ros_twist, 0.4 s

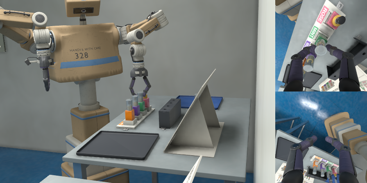R 269 -327 1071, 0 0 -100, -92 40 0, 23, tips 0 -20 146, 0 20 146. L 361 133 970, 0 0 -100, 35 94 0, 26, tips 0 21 145, 0 -21 146. Base. Camera 1752 -806 1357, -81 54 -21, 56 83 -5

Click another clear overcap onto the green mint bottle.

right_twist: {linear: {x: 0.000, y: 0.000, z: 0.000}, angular: {x: 0.00, y: 0.00, z: 0.00}}
right_gripper: {position: 0.023}
right_thumb: {thumb_x: 0.000, thumb_y: 0.000, thumb_z: 0.000}
right_index: {index_x: 0.000, index_y: 0.000, index_z: 0.000}
left_twist: {linear: {x: 0.002, y: 0.000, z: 0.016}, angular: {x: 0.00, y: 0.00, z: 0.00}}
left_gripper: {position: 0.035}
left_thumb: {thumb_x: 0.000, thumb_y: 0.024, thumb_z: 0.005}
left_index: {index_x: 0.000, index_y: -0.030, index_z: 0.007}
cmd_vel: {linear: {x: 0.000, y: 0.000}, angular: {z: 0.000}}
